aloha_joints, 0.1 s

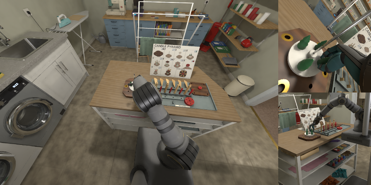R joints -55 45 -33 96 -3 10 40, 554 224 64, 6 -1 -100, 100 1 6, 19, tips 12 24 104, 20 54 105, 5 55 104. Torso joints 587. Base. Camera 12 168 709, 58 6 -81, 11 -99 0
[-0.964, 0.791, -0.578, 1.678, -0.059, 0.176, 0.698, 0.23, 0.012, 0.024, 0.104, 0.020, 0.054, 0.105, 0.005, 0.055, 0.104, 0.587, 0.000, 0.000, 0.000]

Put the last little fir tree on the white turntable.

[-0.964, 0.791, -0.578, 1.678, -0.059, 0.176, 0.698, 0.25, 0.012, 0.023, 0.104, 0.020, 0.055, 0.105, 0.005, 0.056, 0.104, 0.587, 0.000, 0.000, 0.000]
